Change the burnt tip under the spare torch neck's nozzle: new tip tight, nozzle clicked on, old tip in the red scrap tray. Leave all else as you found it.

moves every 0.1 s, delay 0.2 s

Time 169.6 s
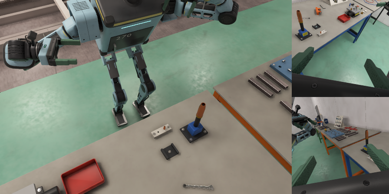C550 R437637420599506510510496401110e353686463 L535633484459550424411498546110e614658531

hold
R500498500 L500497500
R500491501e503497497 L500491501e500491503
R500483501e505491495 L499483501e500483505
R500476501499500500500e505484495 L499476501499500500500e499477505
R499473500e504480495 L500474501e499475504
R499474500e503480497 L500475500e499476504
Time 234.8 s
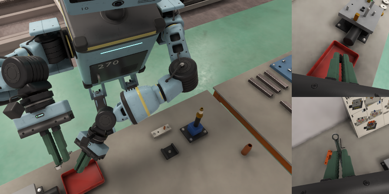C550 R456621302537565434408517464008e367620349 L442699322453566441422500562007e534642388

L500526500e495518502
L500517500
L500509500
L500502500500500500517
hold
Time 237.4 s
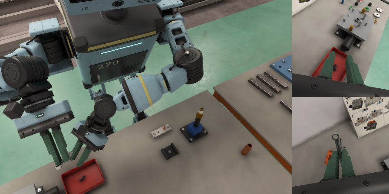C550 R457621302538565434408517464008e369620348 L444679324454566441421500562024e540627390

B506526523
B507530527
B507533530
B508534532
B508534531
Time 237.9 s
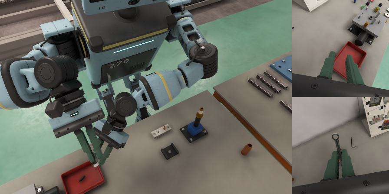C550 R482621305543565437411517457008e393620344 L468679326458566437417500555024e559627400

B507532529
B506529526
B505524522
B504518517
B503511511
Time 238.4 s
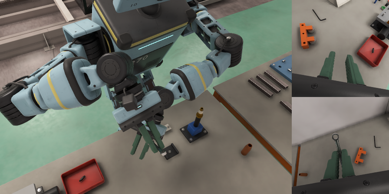C550 R516621312549565442416516448008e422620341 L500679331465566433411500546024e581627414

hold
hold
hold
hold
hold
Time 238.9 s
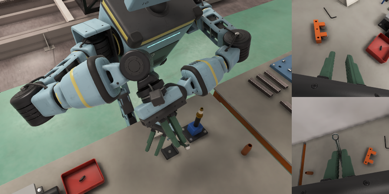C550 R524621314551565443418516445008e427620341 L507679333467566432410500544024e585627417

hold
hold
hold
L503505510505500497506
L506511521511501494513
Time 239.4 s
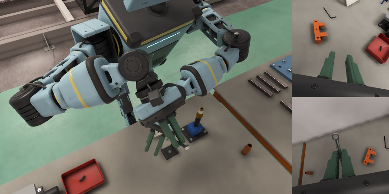C550 R524621314551565443418517445008e427620341 L507679333467566432410500544024e585627417

L507515528514501492500
L508517531516502491508
L509517532517502490500
L509516532517502490508
L509516533517502491500
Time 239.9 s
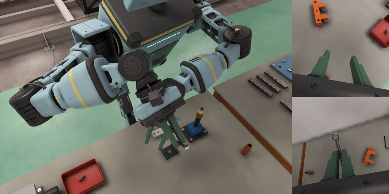C550 R524621314551565443418517445008e427620341 L510686345475582449411501546045e585622418

L509516533517501491507
L510516533517501491500
L509515533517502491508
L509515533518502491500
L509516531517502491500
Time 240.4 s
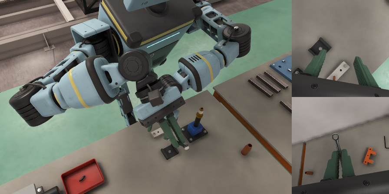C550 R524621314551565443418517445008e427620341 L515694363489597478413502548066e583621417

L507517522512501494500
L504518513507501497500e494505497
L502512506e496503498
L500504502501500499505
hold
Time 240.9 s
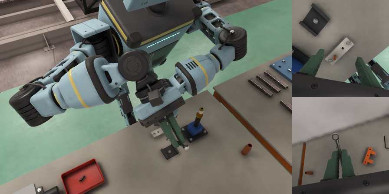C550 R524622314551565443418517445008e427620341 L519703375500600500414500551068e581624416

hold
L500500500500500500497
hold
hold
L505504503500500500481
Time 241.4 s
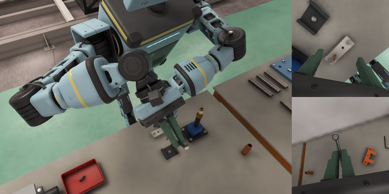C550 R524621314551565443418517445008e427620341 L518703375500600500414500551070e580624416

L509508506500500500461
L511510507
L511511507501499500482
L508512505
L504512502500500500495
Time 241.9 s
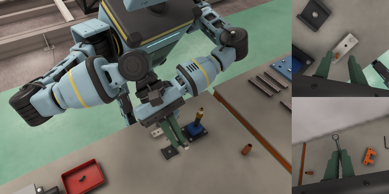C550 R524621314551565443418517445008e427620341 L522706378500600500414500551024e584625417

L500512501
L500512501
L500507500
hold
hold
